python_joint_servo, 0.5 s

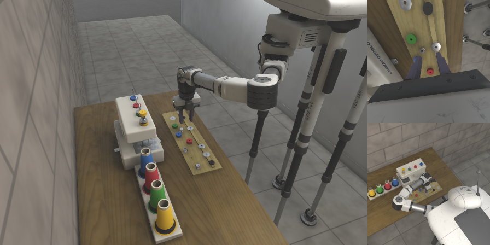R joints -54 98 98 130 89 79 15, 603 -68 76, 1 -1 -100, -100 1 -1, 37. Torso joints 581. Base. Camera 949 869 775, -27 -77 -58, -94 33 0
arm.servo_j([-0.937, 1.711, 1.703, 2.270, 1.552, 1.372, 0.254])
arm.gripper.move(0.037)
torso.move(0.581)
base.move(0.000, 0.000, 0.000)

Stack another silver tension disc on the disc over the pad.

arm.servo_j([-0.930, 1.684, 1.770, 2.331, 1.630, 1.340, 0.180])
